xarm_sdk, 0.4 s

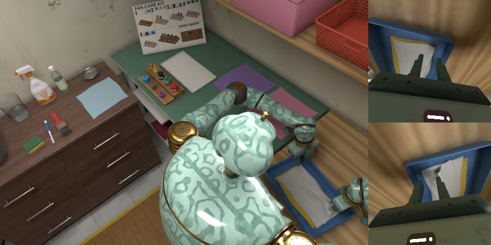R 433 -199 72, 3 14 -99, -97 22 0, 32. L 482 18 72, -3 -16 -99, 97 -22 0, 32. Base. Camera -168 -293 1237, 27 56 -79, 79 -59 -14
right.set_servo_cartesian([433.1, -199.2, 72.4, -179.9, 8.3, -102.9])
right.set_gripper_position(245)
left.set_servo_cartesian([481.8, 17.8, 72.0, 179.8, 9.2, 77.1])
left.set_gripper_position(246)
base.move(0.0, 0.0, 0.0)

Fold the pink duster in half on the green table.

right.set_servo_cartesian([426.6, -197.4, 106.8, -180.0, 8.3, -102.9])
right.set_gripper_position(268)
left.set_servo_cartesian([476.7, 19.3, 106.4, 179.9, 9.2, 77.1])
left.set_gripper_position(269)
base.move(0.0, -0.2, 0.0)
